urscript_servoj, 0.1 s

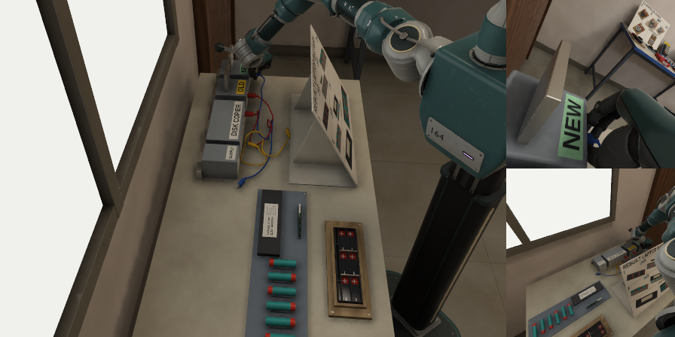R joints 53 98 -118 69 69 -54 139, 36 -780 47, -11 -15 -98, -79 -58 18, 9, tips 10 38 123, 25 61 125, 5 63 126, -10 42 56, -22 42 51. Torso joints 742. Base. Camera 826 384 1012, -39 -58 -71, -83 55 1
servoj([0.9193, 1.7163, -2.0640, 1.2036, 1.2125, -0.9474, 2.4298])
rq_move(231)
set_thumb([0.010, 0.038, 0.123])
set_index([0.025, 0.061, 0.125])
set_middle([0.005, 0.063, 0.126])
set_ring([-0.010, 0.042, 0.056])
set_little([-0.022, 0.042, 0.051])
set_torso([0.742])
set_base([0.000, 0.000, 0.0000])

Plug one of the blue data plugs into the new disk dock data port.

servoj([0.8978, 1.7637, -2.0670, 1.2824, 1.1054, -0.8688, 2.4575])
rq_move(255)
set_thumb([0.017, 0.055, 0.117])
set_index([0.022, 0.051, 0.122])
set_middle([0.005, 0.051, 0.121])
set_base([0.000, 0.000, 0.0008])
